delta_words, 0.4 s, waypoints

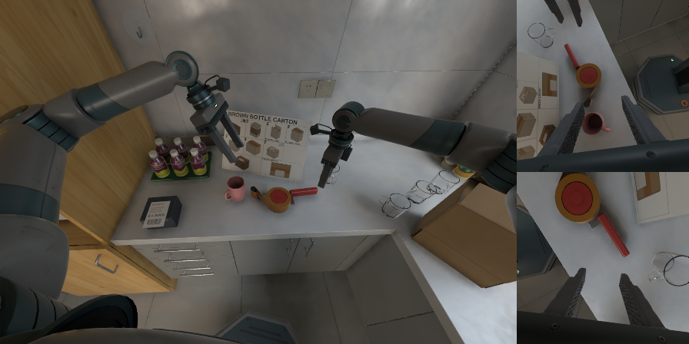R 255 529 471, 0 100 -1, 56 1 83, 59. L -72 381 457, 41 91 -9, -21 0 -98, 65. Base. Head 12 46. Camera 711, 0 72 69, 100 0 0

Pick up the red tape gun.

R left 81 down 75 away 47 tipaway 1 ccw 40 open 1 L left 1 tipaway 0 B500500500
